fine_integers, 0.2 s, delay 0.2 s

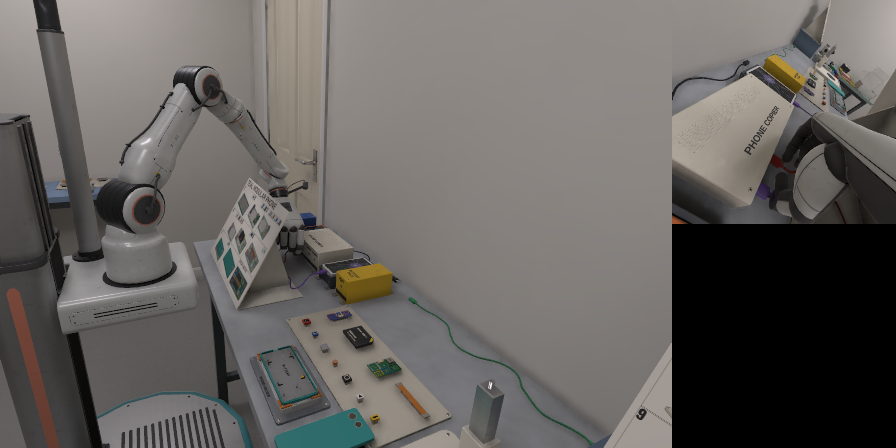R 529 166 29, 0 4 -100, -1 -100 -4, 9, tips 24 45 155, 25 88 157, 9 62 105, -14 57 93, -31 56 84. Base. Camera 96 -1029 590, 42 84 -33, 90 -44 4
52862,16606,2887,-31019,97,7,886,2431,4453,15484,2531,8786,15727,874,6153,10532,-1405,5696,9335,-3064,5563,8429,0,0,0

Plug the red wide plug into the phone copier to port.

52866,16590,2859,-31034,106,11,0,2443,4923,15491,2619,7827,15681,860,6207,10517,-1411,5740,9298,-2997,5615,8352,-1,-2,0
